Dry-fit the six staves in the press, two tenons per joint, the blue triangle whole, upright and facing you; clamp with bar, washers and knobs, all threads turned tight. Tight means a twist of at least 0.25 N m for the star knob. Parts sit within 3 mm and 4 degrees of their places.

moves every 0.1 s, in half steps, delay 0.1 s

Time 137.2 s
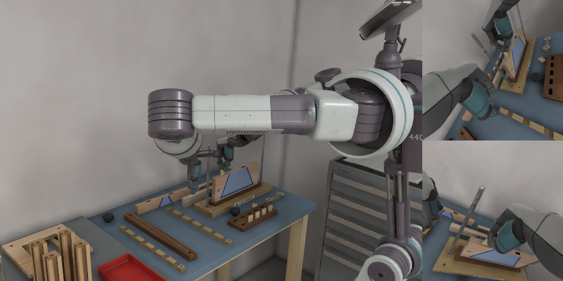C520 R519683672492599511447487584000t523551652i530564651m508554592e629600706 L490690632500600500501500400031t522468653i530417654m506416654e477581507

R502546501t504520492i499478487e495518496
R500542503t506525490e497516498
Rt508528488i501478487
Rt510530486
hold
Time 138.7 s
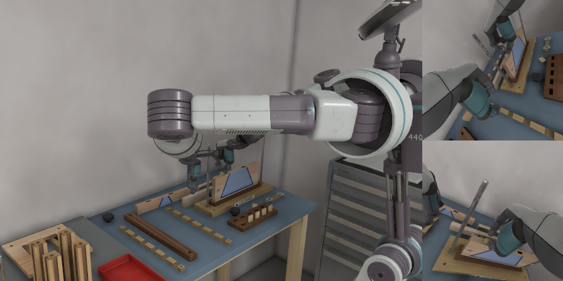C520 R519686672492599510447487584000t521547651i530575653m508554592e629601706 L489690633500600500501500400031t522468653i530417654m506416654e477581507

R503484502500498500500t500494501i497502501m500500501
R515472514498488499500t500494501i496503501e532472514
R532462527497476498500t500494501i496502501e565456526
R556458542495462496500t500497501i496501501e611446536
R576462555495450496500t500498501e644446535
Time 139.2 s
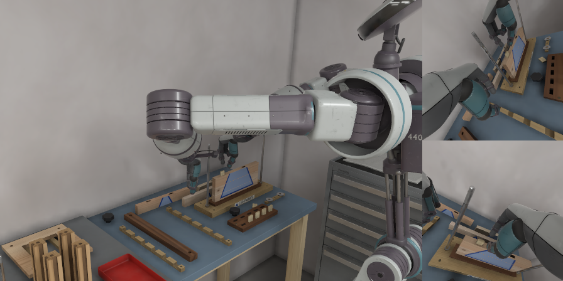C520 R523679675492599509437488577006t521540652i526578654m508554593e636596709 L489690633500600500501500400031t522468653i530417654m506416654e477581507

R585464564494442495500e662442527
R588466566495438494500e658440516
R582466564495438494500e642440504
R580470560495442494500e619442494
R571468556495448494500
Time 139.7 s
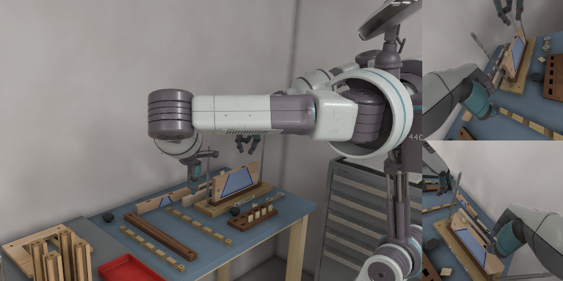C520 R545670691496600502407495535007t521538653i524578655m508554593e673581715 L490691633500600500501500400031t522468653i530417654m506416654e477581507

R564472551496452495500
R555480544496458495500e548448489
R541482536498468496500e532460491
R526486525500480497500e518478493
R514496511500490497500
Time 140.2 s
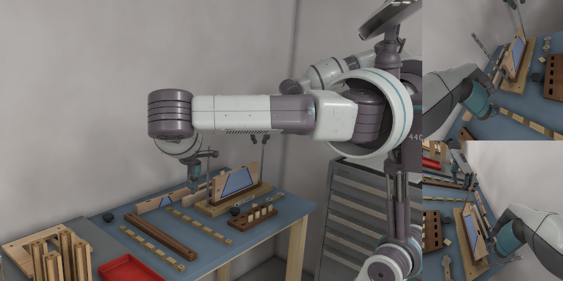C520 R559664702499600500400499499007t521538653i524578655m508554593e691568712 L489690633500600500501500400031t522468653i530417654m506416654e477581507

hold
hold
hold
R496508489500506500500e500516503
R495518474500512500500e502534504
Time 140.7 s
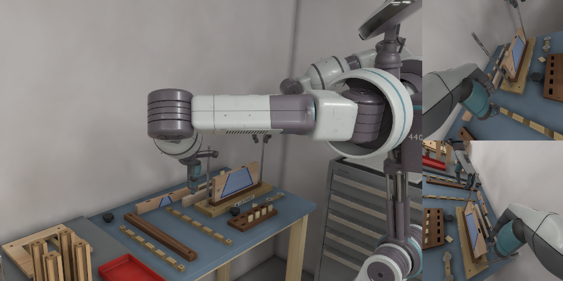C520 R560663703500600500400500497007t521538653i524578655m508554593e692567712 L489691633500600500501500400031t522468653i530417654m506416654e477581507

R493534450499520502500e499558504
R487540430500528503500e489562504
R484552415500536503500
R481556408499538504500
R480558407501540506500
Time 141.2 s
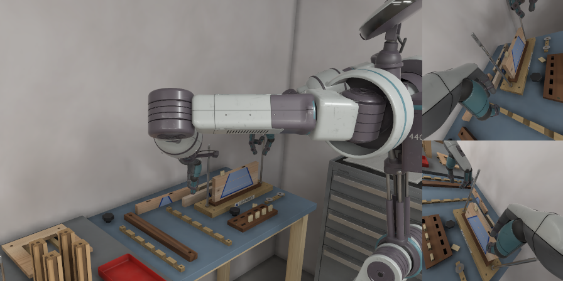C520 R557673687499600500402499521007t521538653i524578655m508554593e689580713 L489691633500600500501500400031t522468653i530417654m506416654e477581507

R480556407502540504500e429574504
R480556407502540504500e416576502
R480556407502538504500e406580495
R481558406502538504500e397586488
R481556406502538504500e387588478
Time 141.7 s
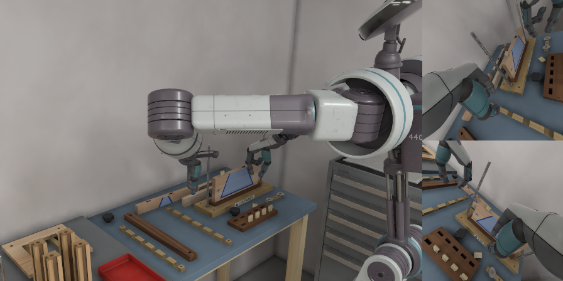C520 R552688663495600501416495554007t521538653i524578655m508554593e671600714 L489691633500600500501500400031t522468653i530417654m506416654e477581507

R482558404503540502500e381594466
R482558407504540501500e380598453
R482558411504536501500e390596443
R486562419504532501500e404594438
R488562439503524500500e431578446
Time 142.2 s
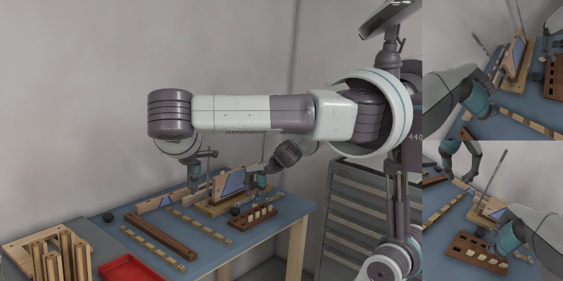C520 R547702639492600505439491579007t521538653i524578655m508554593e642624704 L489691633500600500501500400031t522468653i530417654m506416654e477581507

R494562461503516500500e457560458
R498560483e480540473
R499554494500502500500e495526484
R500538500e502516491
R500522500e502508494
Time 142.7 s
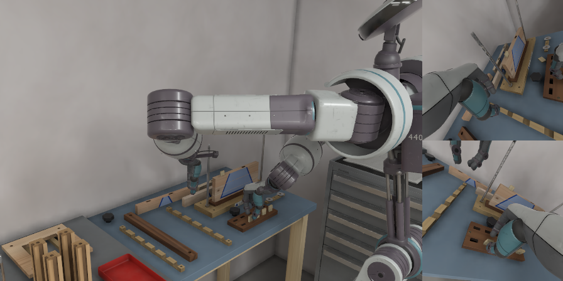C520 R546717632493599507448490585007t521538653i524578655m508554593e632638694 L489691633500600500501500400031t522468653i530417654m506416654e477581507

R503512500
hold
R500502500
R500502500
Rt500502500i500498500
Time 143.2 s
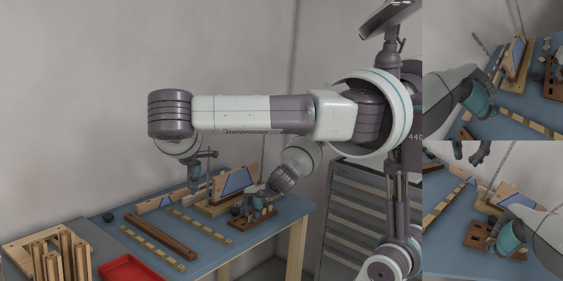C520 R546719632493599507448490585007t521538653i524578655m508554593e633639693 L489691633500600500501500400031t522468653i530417654m506416654e477581507

Rt500505500i500495500
Rt500505500
Rt500505500i501494500
Rt500504500i501494500
Rt500504500i501494500
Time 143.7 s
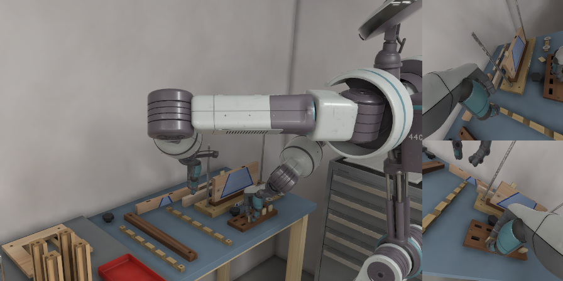C520 R546719632493599507447490585000t521544653i524572655m508554593e633640693 L489691633500600500501500400031t522468653i530417654m506416654e477581507

Rt500500499i500497500
Rt501515495i502485494m500500498
Rt504529488i506471486m500500496
Rt506540481i508462479
R500498500m500500496
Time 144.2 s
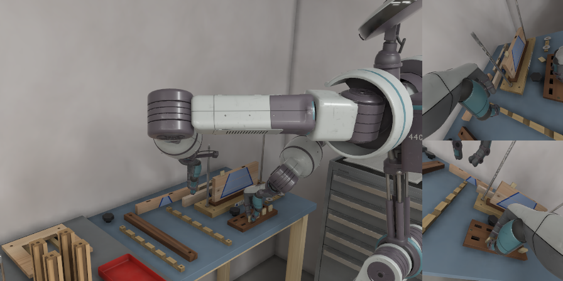C520 R546719632493599507447490585000t521546653i525567655m508554590e633640693 L489691633500600500501500400031t522468653i530417654m506416654e477581507

R501492498t506539481m500500496
R501480498m500500496
R500460503i508463479m500500496
R499444512e498470516
R498434533m500500496e510454527
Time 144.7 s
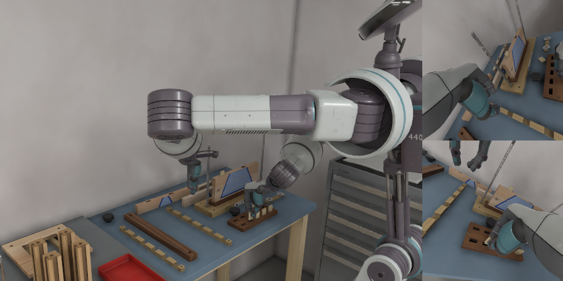C520 R546713632493599507448490585000t521547652i525568655m508554584e633638694 L489691633500600500501500400031t522468653i530417654m506416654e477581507

R495432556e524446535
R497436578m500501497e543442540
R497442590e553440540
R497444598t507538481m500501498e558438539
R496444599e559438534
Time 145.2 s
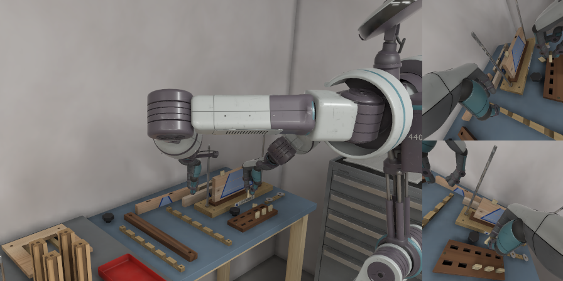C520 R545697650493599507448490585000t521547652i525568655m508555580e641624703 L489691633500600500501500400031t522468653i530417654m506416654e477581507

R496446599e558442529
R494444598e556444525
R496452599e557450520
R497460600e555458516
R497472600e550464513
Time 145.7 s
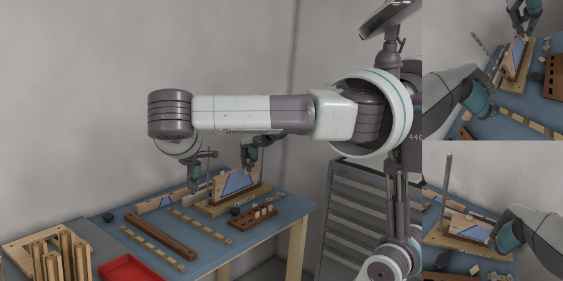C520 R543683676493600507448490585000t521547652i525568655m508556579e656610711 L489691633500600500501500400031t522468653i530417654m506416654e477581507

R496484595e543474510
R496492572e531484506
R497496548e520492503
R498500523e512496501
R500502507
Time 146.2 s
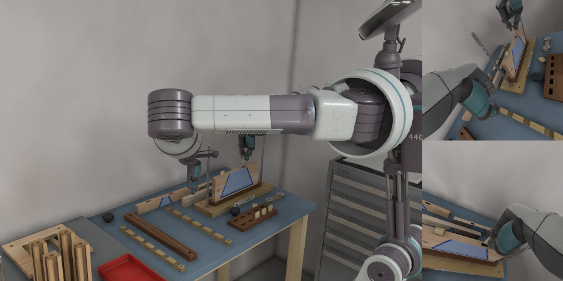C520 R542680695493600507448491585000t521547652i525568655m508556579e665603713 L489691633500600500501500400031t522468653i530417654m506416654e477581507

hold
hold
R499514494503498502500
R496524492506498502500
R496520492
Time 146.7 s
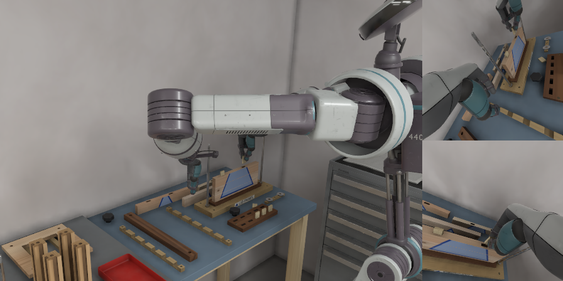C520 R542682695492599508447489584000t521547652i525568655m508556579e665604713 L489691633500600500501500400031t522468653i530417654m506416654e477581507

R497504498
hold
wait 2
Rt508538481
hold
hold
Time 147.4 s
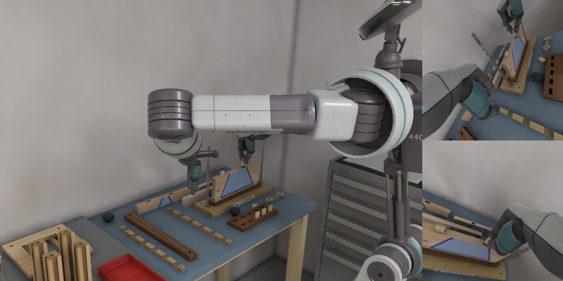C520 R542683694492599510447488584000t521547652i525568655m508556579e664606712 L489691633500600500501500400031t522468653i530417654m506416654e477581507

hold
R500502503
R500506503500500497500
R500508503
R499508502
R500510500
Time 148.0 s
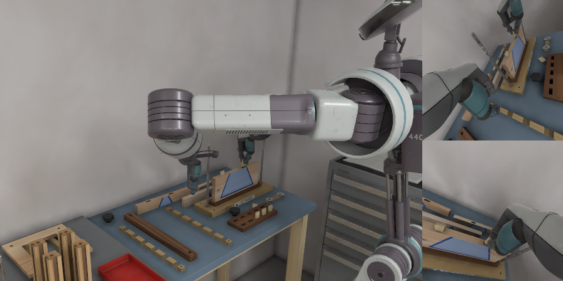C520 R542685695493599509447489584000t521547652i525568655m508556579e664606712 L489691633500600500501500400031t522468653i530417654m506416654e477581507

R500510500
R500510500
R501510498
R501510498
hold
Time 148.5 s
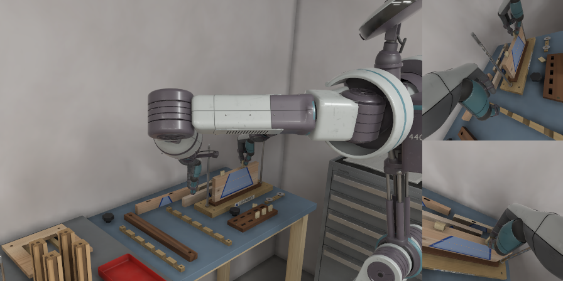C520 R542686695493599510447488584000t521547652i525568655m508556579e664607712 L489691633500600500501500400031t522468653i530417654m506416654e477581507

hold
R500512500
R500516500
R500520500e497502500
R502520501
R502522501
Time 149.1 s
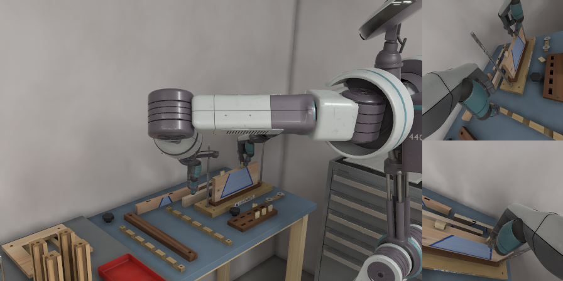C520 R542688695493599510447488584000t521547652i525568655m508556579e664607712 L489691632500600500501500400031t522468653i530417654m506416654e477581507

R502522501
R502520501t509538482
R502518501
hold
hold
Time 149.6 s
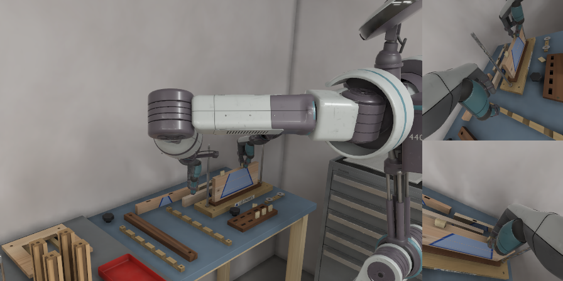C520 R542689695493599510447488584000t521548652i525568655m508556579e664608712 L489691632500600500501500400031t522468653i530417654m506416654e477581507

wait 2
R502514501t505520493i504480492 L499486512
R502510501t500501500i500499500 L500468523
R502506501t500499500i499500500 L501442538
R500498503i499500500 L502422551
R500478503t500499500i499500499 L503408560e501452538
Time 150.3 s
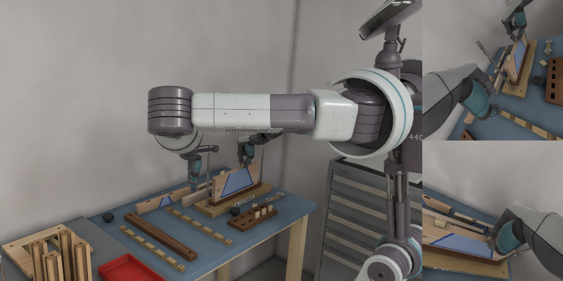C520 R542689695493599509447488584000t521547652i525570656m508555579e664608712 L490685636500600500501500400031t522468653i530417654m506417654e477579509

R502456501t501499500i500500499 L505404564e502448544
R500426500t500496500i499504499m500500501e508462509 L505402564e504452545
R501410498t501493500i499507500m500500502e508454509 L507406560e504458545
R500400497500500500500m500499509e508450509 L506412562e505460546
R501410488m500499506e505456506 L509426564500498500500e509464552
